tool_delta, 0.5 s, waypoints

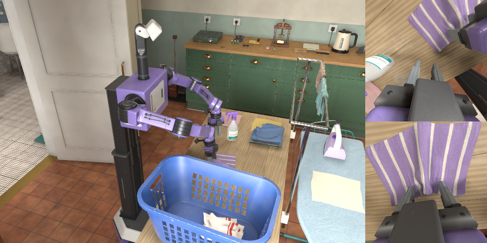R 179 1204 1476, 18 98 -7, -34 0 -94, 64. L 211 1114 1631, 6 99 -13, -90 0 -43, 31. Base. Camera 2032, 0 53 85, 100 1 0

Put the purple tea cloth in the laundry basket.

R551499514500479500503 L500500500 B500500500
